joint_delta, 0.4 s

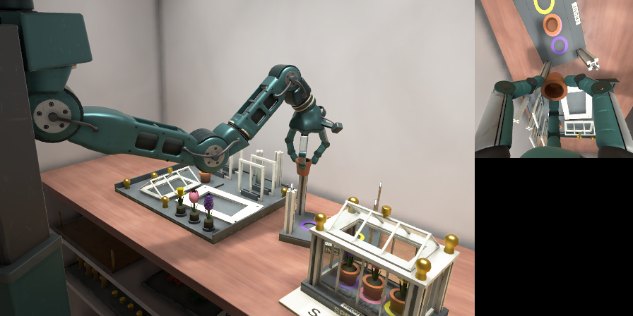R joints 46 63 72 -7 -93 -166, 503 -442 207, 9 0 -100, -48 87 -4, 41, tips 0 -28 152, 25 14 152, -26 15 152. Torso joints 585. Base. Camera -523 -533 573, 91 25 -34, 27 -96 2

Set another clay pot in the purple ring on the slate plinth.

R533415474511613496485t500509497i490494496m511493496 B500500500
